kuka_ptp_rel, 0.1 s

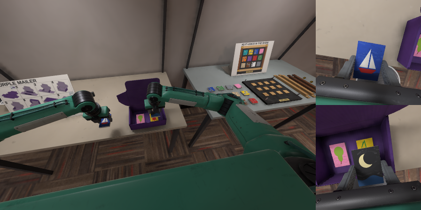R joints 62 27 -74 110 55 -99 76, 534 -62 906, 20 -1 -98, 0 -100 1, 57. L joints 75 56 -88 122 68 -81 68, 507 239 917, 17 0 -99, 0 -100 0, 57. Torso joints 662. Base. Camera 131 -12 1449, 63 -11 -76, -17 -99 0

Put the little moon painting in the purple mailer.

R: PTP_REL {A1 -0.84, A2 -0.27, A3 -0.48, A4 -2.23, A5 -1.06, A6 2.02, A7 -1.58}
R: GRIP(48.2)
L: PTP_REL {A1 0.01, A2 0.01, A3 0.00, A4 0.06, A5 -0.02, A6 -0.02, A7 0.05}
L: GRIP(48.3)
